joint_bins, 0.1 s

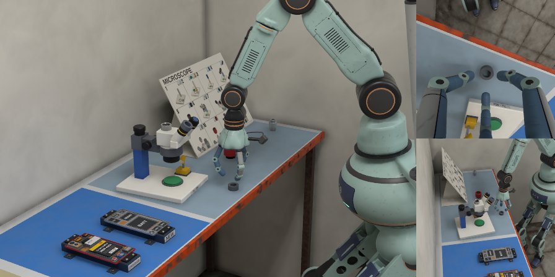R joints 11 25 122 4 23 -60, 375 -83 816, 1 -1 -100, 71 71 0, 47, tips 0 -32 146, 27 16 146, -27 16 146. Torso joints 236. Base. Camera 616 1813 1683, -8 -93 -37, -100 9 -1

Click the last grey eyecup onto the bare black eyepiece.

128 130 128 128 127 128 85 128 128 128 128 128 128 128 128 128 128 128 128 128
